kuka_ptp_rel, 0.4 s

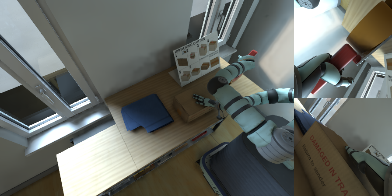R joints 48 0 -65 88 14 -88 92, 442 161 71, 31 12 -94, 89 32 33, 27, tips 47 88 62, 22 123 79, 4 132 81. L joints 96 25 -83 88 59 -28 -45, 531 -183 274, 86 -43 -29, 51 77 38, 0, tips 16 -18 105, 16 -27 68, 5 -26 66. Torso joints 279. Base. Camera 119 683 983, 52 -20 -83, -46 -89 -7

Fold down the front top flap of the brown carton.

R: PTP_REL {A1 0.16, A2 -0.32, A3 0.76, A4 -0.81, A5 1.83, A6 -0.07, A7 -0.92}
R: GRIP(12.3)
R: SET_thumb({thumb_x -1.9, thumb_y 0.5, thumb_z 0.0})
R: SET_index({index_x 0.3, index_y -1.2, index_z 1.1})
R: SET_middle({middle_x 0.2, middle_y 0.0, middle_z 0.1})
L: PTP_REL {A1 3.93, A2 -12.91, A3 -10.01, A4 -14.35, A5 14.06, A6 -2.98, A7 -10.25}
L: SET_thumb({thumb_x -1.0, thumb_y 0.2, thumb_z 0.0})
